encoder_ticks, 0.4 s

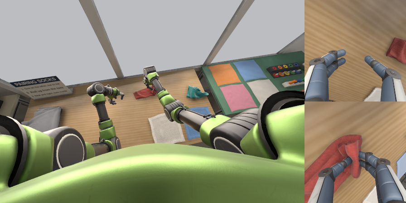R joints -20 26 66 10 -83 131, 578 -65 835, -16 -42 -89, -31 -84 45, 11, tips 0 -15 146, 12 13 147, -12 13 147. L joints 13 -2 113 39 -98 114, 462 243 901, 0 1 -100, 45 -89 -1, 45, tips 0 32 145, 12 -31 146, -12 -31 146. Torso joints 670. Base. Head -5 66. Camera 93 -4 1653, 40 -4 -91, -9 -100 0
1815,2348,2795,2162,1099,3534,11,0,-15,146,12,13,147,-12,13,147,2200,2025,3339,2488,934,3343,45,0,32,145,12,-31,146,-12,-31,146,670,0,0,2048,1991,2798

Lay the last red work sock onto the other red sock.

1792,2382,2733,2113,1094,3558,0,0,-14,145,12,5,147,-12,4,147,2200,2025,3339,2489,934,3343,46,0,31,145,12,-31,146,-12,-31,146,670,0,0,2048,1992,2798
